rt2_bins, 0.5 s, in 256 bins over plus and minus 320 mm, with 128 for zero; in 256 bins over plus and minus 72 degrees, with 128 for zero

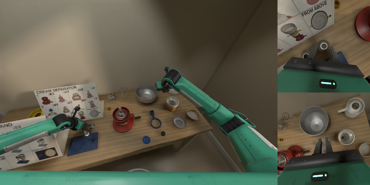R 657 -155 258, 48 8 -88, 16 -99 0, 13. L 485 394 65, 40 -20 -89, -44 -90 0, 42. Base. Camera 136 2 763, 70 0 -72, 1 -100 0

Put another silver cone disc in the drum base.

0 128 128 128 128 128 128 224 130 126 122 128 128 128 157 128 128 128
